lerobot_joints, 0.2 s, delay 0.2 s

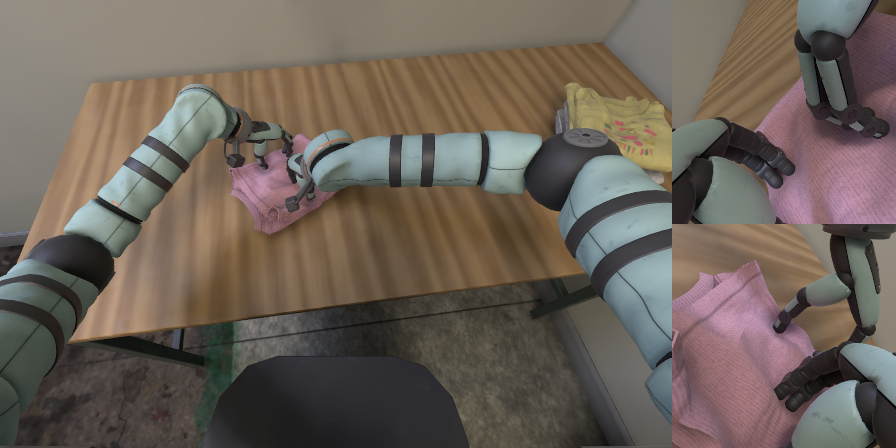R joints 79 26 -81 90 56 -65 81, 516 69 21, 3 2 -100, 84 54 4, 43, tips 13 12 105, 18 68 106, 3 68 105. L joints 49 31 -27 79 79 -76 1, 597 133 20, 2 -3 -100, -65 76 -3, 45, tips 12 -10 105, 18 -67 105, 4 -67 105. Torso joints 224. Base. Head 0 52. Camera 142 1 530, 49 0 -87, 0 -100 0
{"right_j1.pos": 78.8, "right_j2.pos": 26.0, "right_j3.pos": -81.1, "right_j4.pos": 90.0, "right_j5.pos": 56.1, "right_j6.pos": -65.2, "right_j7.pos": 80.6, "right_grip.pos": 54, "right_thumb_x.pos": 12.9, "right_thumb_y.pos": 11.7, "right_thumb_z.pos": 104.7, "right_index_x.pos": 17.9, "right_index_y.pos": 67.5, "right_index_z.pos": 105.7, "right_middle_x.pos": 3.5, "right_middle_y.pos": 68.0, "right_middle_z.pos": 105.4, "left_j1.pos": 48.6, "left_j2.pos": 31.2, "left_j3.pos": -27.1, "left_j4.pos": 78.8, "left_j5.pos": 78.9, "left_j6.pos": -76.3, "left_j7.pos": 1.1, "left_grip.pos": 55, "left_thumb_x.pos": 11.9, "left_thumb_y.pos": -10.2, "left_thumb_z.pos": 105.0, "left_index_x.pos": 18.3, "left_index_y.pos": -67.5, "left_index_z.pos": 105.3, "left_middle_x.pos": 3.5, "left_middle_y.pos": -67.3, "left_middle_z.pos": 105.4, "t1.pos": 223.8, "forward.pos": 0.0, "left.pos": 0.0, "turn_left.pos": 0.0, "pan.pos": 0.0, "tilt.pos": 51.9}

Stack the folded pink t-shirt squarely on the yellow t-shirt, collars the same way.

{"right_j1.pos": 79.3, "right_j2.pos": 31.1, "right_j3.pos": -82.3, "right_j4.pos": 89.3, "right_j5.pos": 60.5, "right_j6.pos": -53.9, "right_j7.pos": 63.5, "right_grip.pos": 54, "right_thumb_x.pos": 11.8, "right_thumb_y.pos": 10.7, "right_thumb_z.pos": 103.7, "right_index_x.pos": 17.4, "right_index_y.pos": 66.9, "right_index_z.pos": 105.2, "right_middle_x.pos": 3.5, "right_middle_y.pos": 68.0, "right_middle_z.pos": 104.4, "left_j1.pos": 47.6, "left_j2.pos": 29.6, "left_j3.pos": -28.4, "left_j4.pos": 82.2, "left_j5.pos": 69.0, "left_j6.pos": -75.6, "left_j7.pos": 15.0, "left_grip.pos": 55, "left_thumb_x.pos": 13.8, "left_thumb_y.pos": -12.2, "left_thumb_z.pos": 105.0, "left_index_x.pos": 18.6, "left_index_y.pos": -68.1, "left_index_z.pos": 105.3, "left_middle_x.pos": 3.5, "left_middle_y.pos": -68.2, "left_middle_z.pos": 105.7, "t1.pos": 223.6, "forward.pos": -0.1, "left.pos": 0.1, "turn_left.pos": 0.0, "pan.pos": -0.1, "tilt.pos": 51.9}
